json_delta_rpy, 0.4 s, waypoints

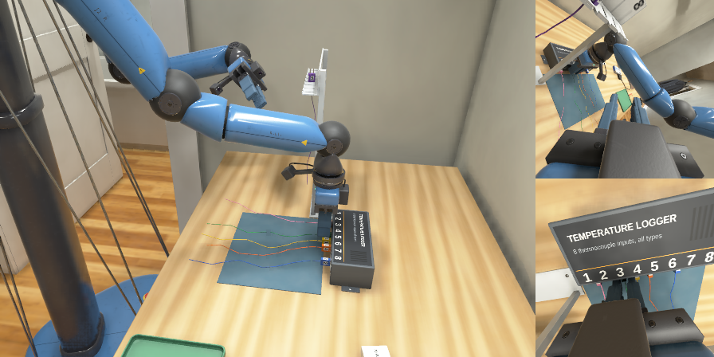R 574 -301 44, 0 -1 -100, -34 -94 1, 13. L 454 -93 291, 6 -97 -22, -63 -21 75, 26. Base. Camera 301 -1018 609, 17 85 -50, 98 -19 0

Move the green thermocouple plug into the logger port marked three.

{"right": {"position": {"x": -16.0, "y": 5.6, "z": 47.6}, "rotation": {"roll": 0.5, "pitch": 0.1, "yaw": 0.0}, "grip": 0.42}, "left": {"position": {"x": -0.1, "y": 0.0, "z": 0.0}}, "base": {"forward": 0.2, "left": 0.0, "turn_left": 0.0}}
